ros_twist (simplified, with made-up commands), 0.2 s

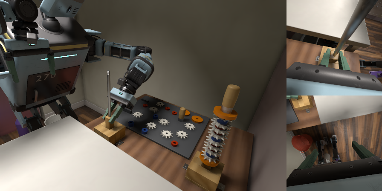R 291 -164 1007, 0 0 -100, 0 -100 0, 110. L 524 -36 854, -3 -77 -64, -100 4 0, 26. Base. Camera 903 -399 1208, -48 76 -43, 83 56 7

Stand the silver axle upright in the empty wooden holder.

right_twist: {linear: {x: 0.000, y: 0.000, z: 0.000}, angular: {x: 0.00, y: 0.00, z: 0.00}}
right_gripper: {position: 0.110}
left_twist: {linear: {x: 0.000, y: 0.001, z: -0.023}, angular: {x: 0.00, y: 0.00, z: 0.00}}
left_gripper: {position: 0.000}
cmd_vel: {linear: {x: 0.000, y: 0.000}, angular: {z: 0.00}}
